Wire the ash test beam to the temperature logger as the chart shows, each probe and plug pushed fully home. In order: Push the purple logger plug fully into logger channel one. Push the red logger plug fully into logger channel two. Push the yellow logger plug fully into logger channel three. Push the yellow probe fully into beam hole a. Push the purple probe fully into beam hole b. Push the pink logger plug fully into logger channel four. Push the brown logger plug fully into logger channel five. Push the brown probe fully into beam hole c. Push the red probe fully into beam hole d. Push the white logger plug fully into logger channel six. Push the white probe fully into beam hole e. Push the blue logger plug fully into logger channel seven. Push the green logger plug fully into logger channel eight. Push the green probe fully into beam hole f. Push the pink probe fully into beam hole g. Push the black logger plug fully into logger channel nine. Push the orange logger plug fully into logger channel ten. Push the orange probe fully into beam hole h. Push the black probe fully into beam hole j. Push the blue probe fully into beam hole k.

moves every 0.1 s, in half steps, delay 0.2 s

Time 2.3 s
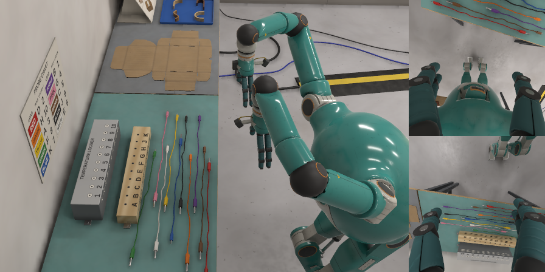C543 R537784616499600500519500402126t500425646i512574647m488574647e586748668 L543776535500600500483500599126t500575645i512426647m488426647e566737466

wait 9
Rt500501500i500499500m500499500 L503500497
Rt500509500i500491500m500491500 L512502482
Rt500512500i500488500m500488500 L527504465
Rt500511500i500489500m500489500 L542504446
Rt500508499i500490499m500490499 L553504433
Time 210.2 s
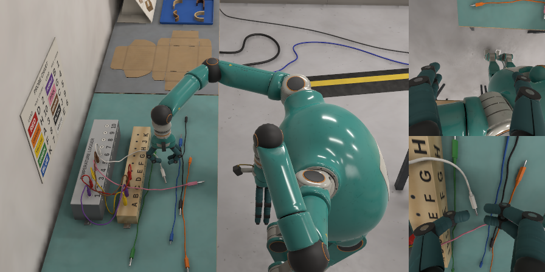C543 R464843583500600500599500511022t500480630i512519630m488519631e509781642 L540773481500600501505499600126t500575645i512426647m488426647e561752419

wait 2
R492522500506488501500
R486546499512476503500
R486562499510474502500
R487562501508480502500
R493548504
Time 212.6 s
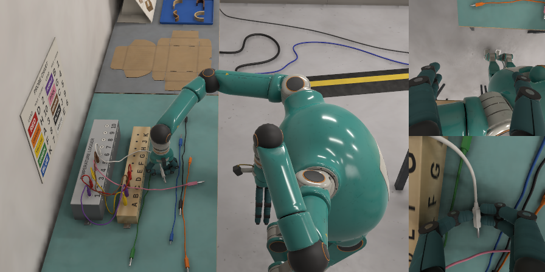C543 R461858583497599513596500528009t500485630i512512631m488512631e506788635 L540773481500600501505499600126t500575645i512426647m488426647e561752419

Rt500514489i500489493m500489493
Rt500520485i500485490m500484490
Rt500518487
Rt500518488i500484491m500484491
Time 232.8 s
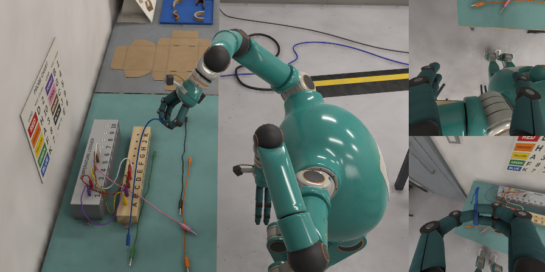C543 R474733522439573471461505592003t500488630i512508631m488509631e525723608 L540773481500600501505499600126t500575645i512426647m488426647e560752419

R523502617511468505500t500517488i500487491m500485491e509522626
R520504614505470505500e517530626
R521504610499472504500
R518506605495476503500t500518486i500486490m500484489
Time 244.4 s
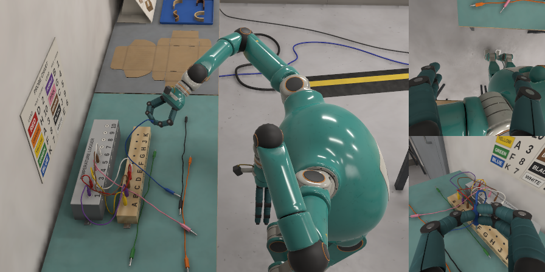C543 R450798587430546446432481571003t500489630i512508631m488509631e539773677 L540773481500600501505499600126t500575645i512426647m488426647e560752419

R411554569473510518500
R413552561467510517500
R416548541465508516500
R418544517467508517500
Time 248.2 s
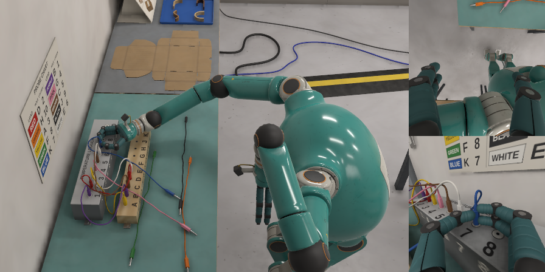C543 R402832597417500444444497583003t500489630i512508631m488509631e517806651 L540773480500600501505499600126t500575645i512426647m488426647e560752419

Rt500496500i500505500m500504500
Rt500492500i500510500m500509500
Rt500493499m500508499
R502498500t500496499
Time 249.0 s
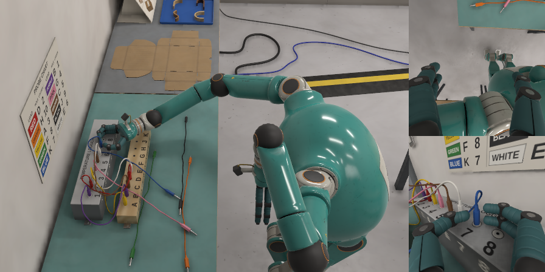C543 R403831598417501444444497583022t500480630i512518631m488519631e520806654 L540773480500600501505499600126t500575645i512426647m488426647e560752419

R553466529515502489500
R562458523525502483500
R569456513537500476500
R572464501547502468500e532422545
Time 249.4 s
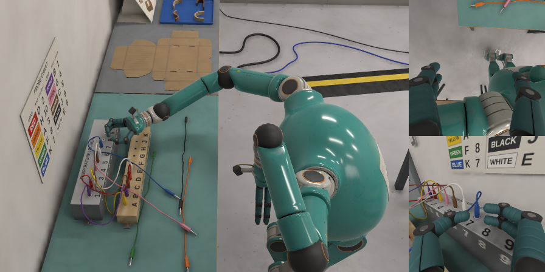C543 R413826604417510445445494583022t500480630i512519631m488519631e530801668 L540773481500600501505499600126t500575645i512426647m488426647e560752419

R574478493548508462500e515422524
R571498488544512455500
R564510489535518449500
R558520489527524447500
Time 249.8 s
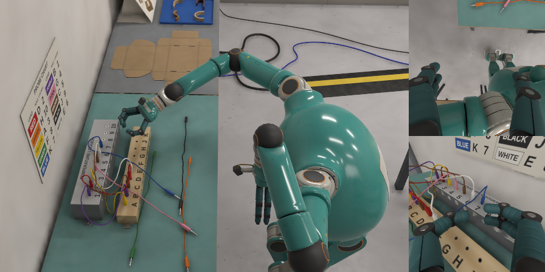C543 R429820604422546458445481581022t500480630i512519631m488519631e534785674 L540773481500600501505499600126t500575645i512426647m488426647e560752419

R548528489516530444500
R537532491507536444500
R527538492501540445500
R518540494497542446500
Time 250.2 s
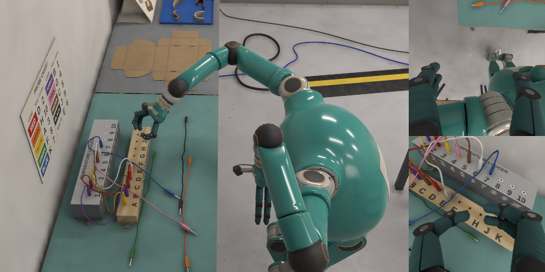C543 R442825602442579480454488588022t500480630i512519631m488519631e526780667 L540773481500600501505499600126t500575645i512426647m488426647e560752419

R513540497496542448500
R511542497496542450500
R511544497496540456500
R513542497497536462500
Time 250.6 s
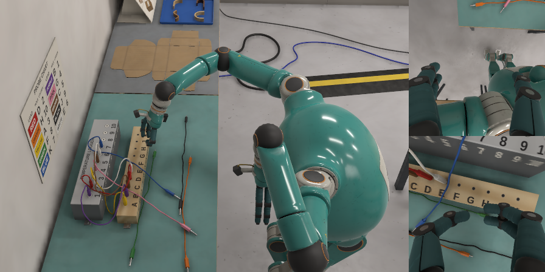C543 R446834602473596491482504598022t500480630i512519631m488519631e516781656 L540773481500600501505499600126t500575645i512426647m488426647e560752419

R515538499499528471500
R513534499498518481500
R506520499
R502506500500502498500
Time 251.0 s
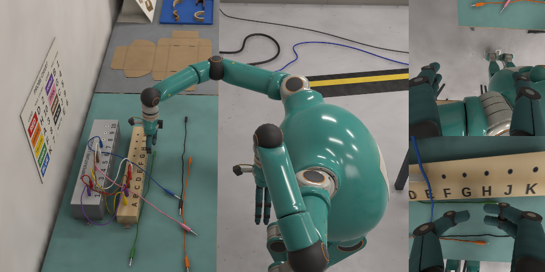C543 R450843601497600492508508599022t500480630i512519631m488519631e512785649 L540773481500600501505499600126t500575645i512426647m488426647e560752419

R500500500
hold
hold
R498520500
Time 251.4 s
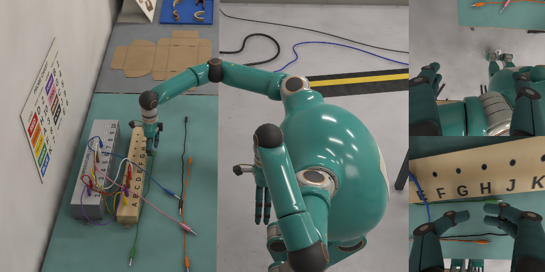C543 R451845601499600492510508599022t500480630i512519631m488519631e512786649 L540773481500600501505499600126t500575645i512426647m488426647e560752419

R498542501
R500554502
R500552500
R504538499
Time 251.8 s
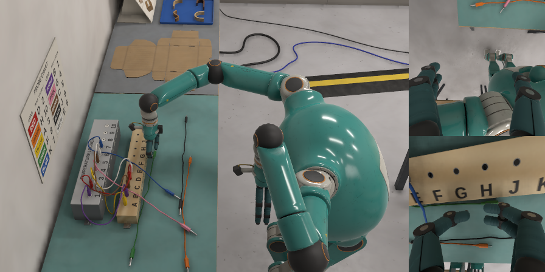C543 R450851601499600492510508599022t500480630i512519631m488519631e512789648 L540773481500600501505499600126t500575645i512426647m488426647e560752419

R513522499
R525508498
R542504498
R550502496498500500500
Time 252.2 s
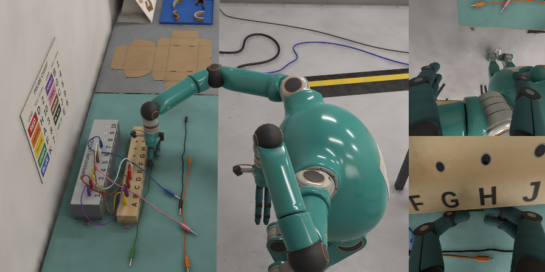C543 R452858600499600492510508599022t500480630i512518631m488519631e513792650 L540773480500600501505499600126t500575645i512426647m488426647e560752419

R550498496
R532494497
R513490497
R502484499
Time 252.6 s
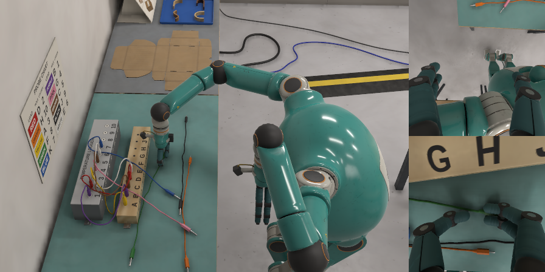C543 R462858600499600491510509599022t500480630i512518631m488519631e517792656 L540773481500600501505499600126t500575645i512426647m488426647e560752419

R498480500500498500500
R498480500500494500500
R500478500502488500500
R498476500501476502500e498480500
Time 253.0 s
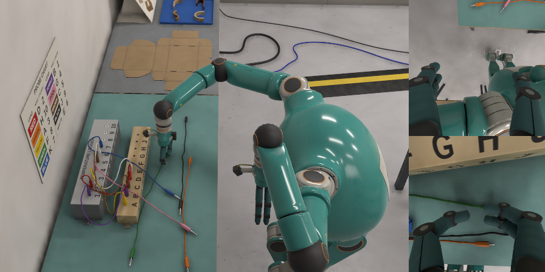C543 R463854599499600491509509599022t500480630i512518631m488519631e517790656 L540773481500600501505499600126t500575645i512426647m488426647e560752419

R498474500501462502500
R500478502503448503500
R501482504505438505500
R501486504505434505500
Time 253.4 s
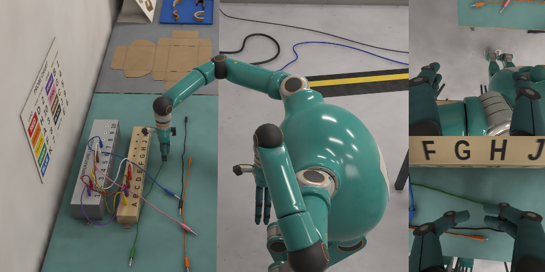C543 R463849599499600492487507599022t500480630i512518631m488519631e517786656 L540773481500600501505499600126t500575645i512426647m488426647e560752419

R501488506503434503500
R500488508503434503500
R500490510505432503500
R502490511505432503500
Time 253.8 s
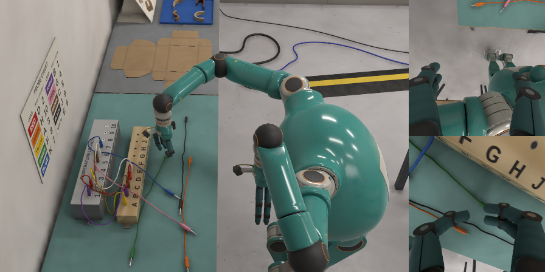C543 R463846601499600495441503581022t500480630i512518631m488519631e517785657 L540773481500600501505499600126t500575645i512426647m488426647e561752419

R502490511504432501500
R500492510504436499500
R500496510504442499500
R501500506502452499500
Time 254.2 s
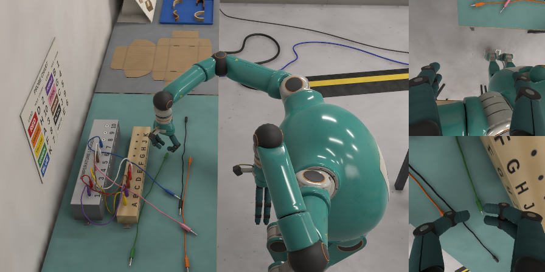C543 R463844603499600498409500542022t500480630i512518631m488519631e517783657 L540773481500600501505499600126t500575645i512426647m488426647e561752419

R501502504502464499500
R501502502502480499500
hold
hold
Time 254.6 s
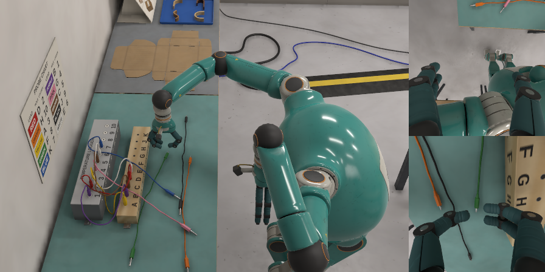C543 R463844605500600500401500511022t500480630i512518631m488519631e517783657 L540773481500600501505499600126t500575645i512426647m488426647e561752419

hold
hold
R499524498500514500500
R497548495500526500500
R499562496500526500500
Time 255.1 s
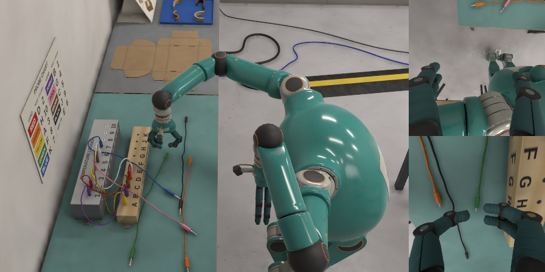C543 R463846604500600500401500514022t500480630i512518631m488519631e517784656 L540773481500600501505499600126t500575645i512426647m488426647e561752419

R499560496500520502500
R500546498
R500528500
R500514500
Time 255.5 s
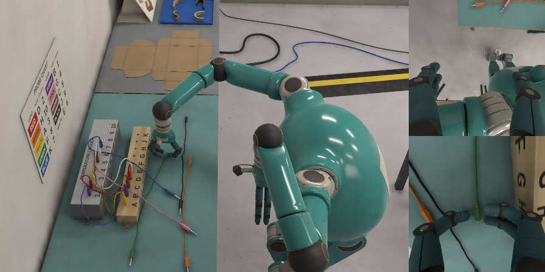C543 R463858604500600500404500528022t500480630i512518631m488519631e516790655 L540773481500600501505499600126t500575645i512426647m488426647e561752419

hold
R500500500
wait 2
Rt500506500i500495500m500495500
hold
Rt500506500i500495500m500495500
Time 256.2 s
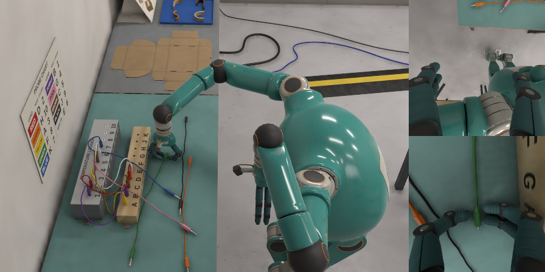C543 R463860604500600500404500528022t500480630i512518631m488519631e516791655 L540773481500600501505499600126t500575645i512426647m488426647e561752419

Rt500504500i500494500m500495500
Rt500503500i500495500m500495500
Rt500503500i500495500m500495500
Rt500499500i500494500m500499500
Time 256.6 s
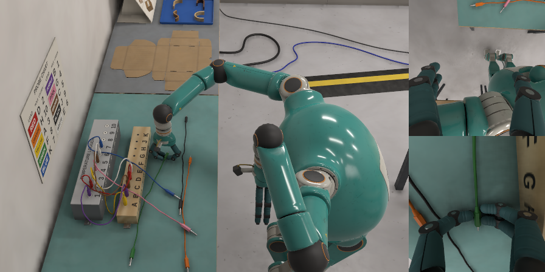C543 R463860604500600500404500528009t500487630i512512631m488513631e516791655 L540773481500600501505499600126t500575645i512426647m488426647e561752419

R500502500t500502498i500497498m500497498
Rt500503497i500496497m500496498
Rt500504498i500498498
hold
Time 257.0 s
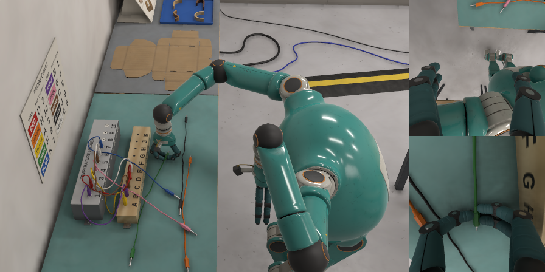C543 R463860604500600500404500528006t500487630i512508631m488511630e516791655 L540773481500600501505499600126t500575645i512426647m488426647e561752419

hold
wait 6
R500494502
R500484502
R500464500e499476504
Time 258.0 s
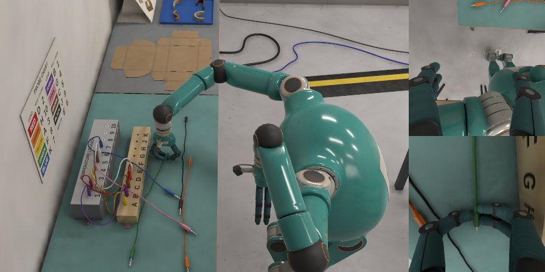C543 R463859604500600500404500528005t500487629i512508631m488510630e517791655 L540773481500600501505499600126t500575645i512426647m488426647e561752419

R500444498e499466504
R500420500500502500500t500504498i500497499m500497499e501458504
R498402500i500496498m500496498
R498394500t500505497
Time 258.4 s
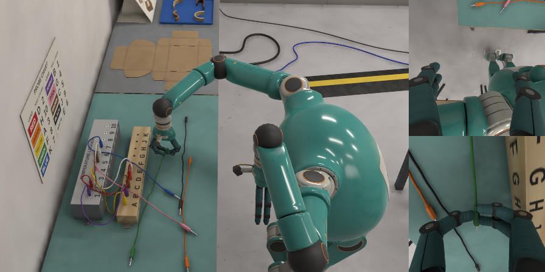C543 R463848604499600500404499528004t500488629i512508630m488510630e517784656 L540773481500600501505499600126t500575645i512426647m488426647e560752419

R500400500t500506497i500495498m500495498
R500416500i500495497
R500440500t500507496i500494497m500494497
R500468500
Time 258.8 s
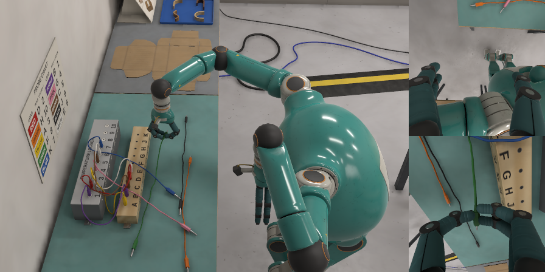C543 R463826604499600500404499528004t500488630i512508631m488510631e517775656 L540773481500600501505499600126t500575645i512426647m488426647e561752419

Rt500508495i500493496m500493496
R498498500
Rt500509495i500492496m500492496
R500500500
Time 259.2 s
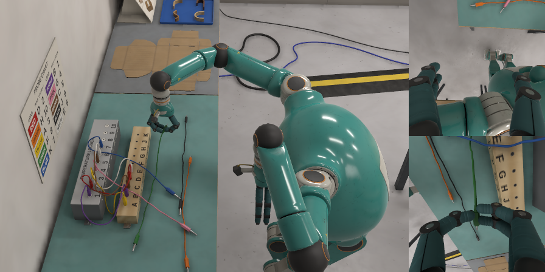C543 R463822604500600500404500529003t500488630i512508631m488509631e517773655 L540773481500600501505499600126t500575645i512426647m488426647e561752419

Rt500510494i500492495
B500498500
Rt500511493i500491494m500491495 B500493500
B500488500
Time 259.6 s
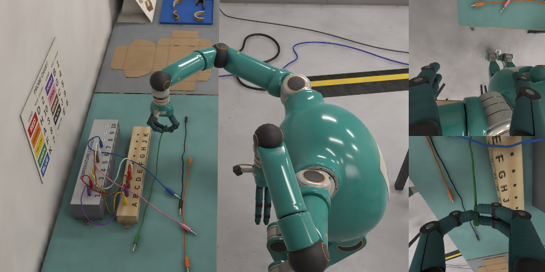C543 R463822604500600500404500528003t500488630i512508631m488509631e517773656 L540773481500600501505499600126t500575645i512426647m488426647e561752419

Rt500512492i500490494m500490494 B500483500
B500479500
Rt500513491i500489493m500489494 B500475500
B500472500
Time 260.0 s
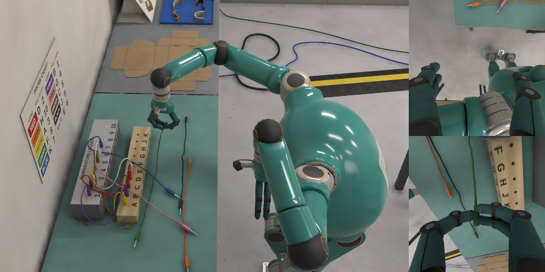C543 R463822611500600500404500528003t500488630i512508631m488509631e517773662 L540773487500600501505499600126t500575645i512426647m488426647e561752426

B500469500
Rt500514490i500488492m500488493 B499467500
B499465500
Rt500515489 B500463500
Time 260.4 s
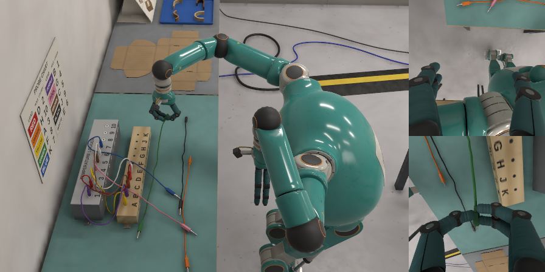C543 R464822624500600500404500528003t500488630i512507631m488509631e518773676 L541773501500600501505499600126t500575645i512426647m488426647e562752439

B500463500
Rt500516488i500487491m500487492 B500463500
B500464499
B500465499
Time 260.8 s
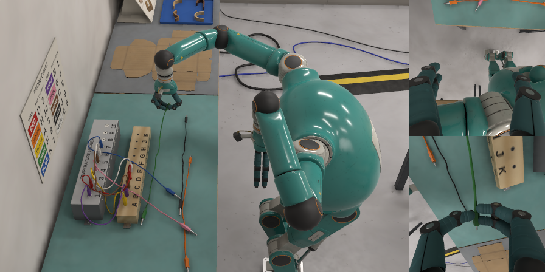C543 R465822640500600500404500528003t500488630i512507631m488509631e518773692 L542773517500600501505499600126t500575645i512426647m488426647e563752455

Rt500517487i500486490m500486491 B499468500
B500470500
Rt500518487i500485490m500485491 B500473500
B500477500
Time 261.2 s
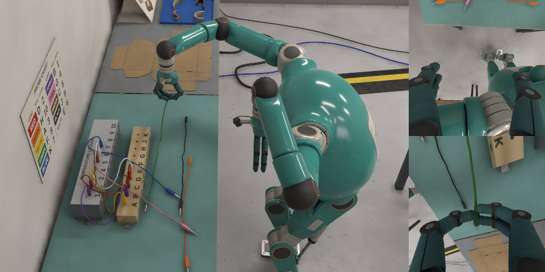C543 R466822655500600500404500529003t500488630i512507631m488509631e519773706 L543773532500600501505499600126t500575645i512426647m488426647e563752469

Rt500519486i500484489m500484490 B500482500
Rt500520485i500483489m500483489 B500486500
B500490500
Rt500521484i500482488m500482489
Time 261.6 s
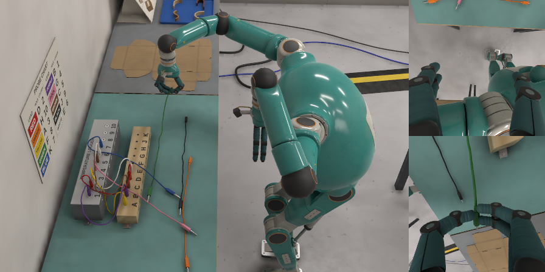C543 R466822664500600500404500529003t500489630i512507631m488509631e520773715 L543773540500600501505499600126t500575645i512426647m488426647e564752478

hold
hold
hold
hold
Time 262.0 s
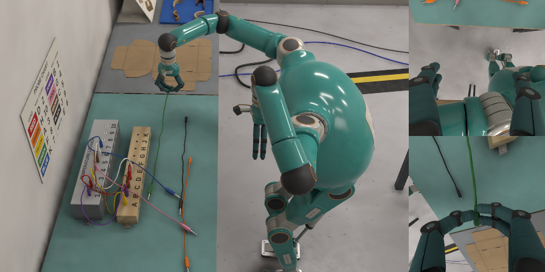C543 R466822664500600500404500529002t500489630i512507631m488509631e520773716 L543773541500600501506499600126t500575645i512426647m488426647e564752479

R504498501500498502500
R516480500497490505500
R533460498491480510500
R554438499488470518500
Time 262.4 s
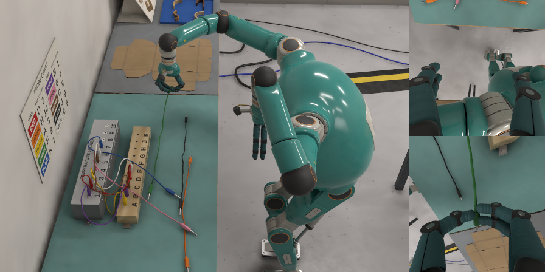C543 R467821664498600499403498526002t500489630i512507631m488509631e521772718 L543773541500600501506499600126t500575645i512426647m488426647e564752479

R568424500485464521500
R577412498480462524500
R583406497477460527500
R584406500476464531500
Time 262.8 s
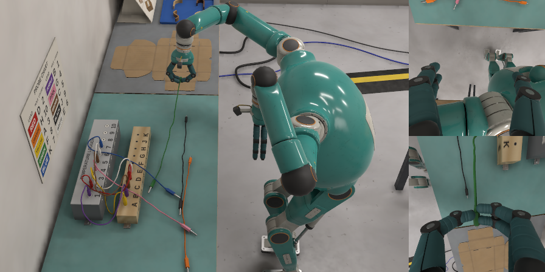C543 R481805663483598486401483502002t500489630i512507631m488509631e534767730 L543773541500600501506499600126t500575645i512426647m488426647e564752479

R581408499474468531500
R567418494471472528500
R546434489466478523500
R503466478459486509500e561492521
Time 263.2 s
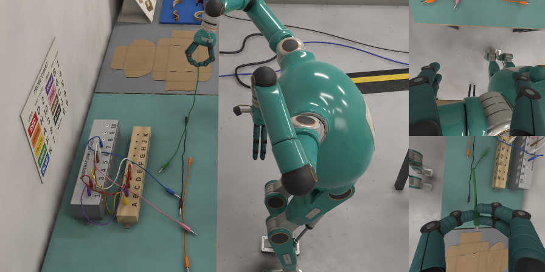C543 R497785662467587463410459484002t500489630i512507632m488509631e555761742 L543773541500600501506499600126t500575645i512426647m488426647e564752479

R462496468453492497500
R427524460449498490500
R406542455448502485500
R399552451450508486500
